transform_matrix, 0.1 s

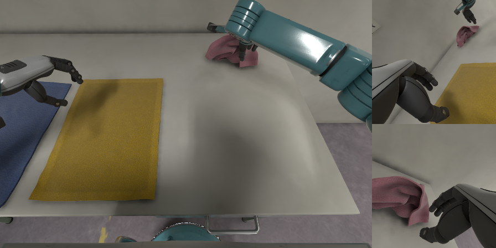R 700 -206 893, 21 -13 -97, 75 -62 24, 38, tips 15 21 125, 21 73 125, 4 74 125. L 480 289 938, 31 -14 -94, -85 40 -34, 50, tips 15 -15 124, 21 -79 125, 4 -80 126. Base. Head 0 57. Camera 179 0 1252, 54 0 -84, 0 -100 0
right matrix: 0.631 0.748 0.205 0.700 0.776 -0.618 -0.131 -0.206 0.029 0.242 -0.970 0.893; gripper: 0.038; thumb: 0.015 0.021 0.125; index: 0.021 0.073 0.125; middle: 0.004 0.074 0.125
left matrix: -0.428 -0.848 0.312 0.480 -0.904 0.405 -0.140 0.289 -0.008 -0.342 -0.940 0.938; gripper: 0.050; thumb: 0.015 -0.015 0.124; index: 0.021 -0.079 0.125; middle: 0.004 -0.080 0.126
base: 0.000 0.000 0.000
head: 0.000 0.998

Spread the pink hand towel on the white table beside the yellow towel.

right matrix: 0.688 0.710 0.148 0.716 0.725 -0.679 -0.111 -0.213 0.022 0.184 -0.983 0.888; gripper: 0.036; thumb: 0.015 0.022 0.125; middle: 0.004 0.073 0.125
left middle: 0.004 -0.080 0.125
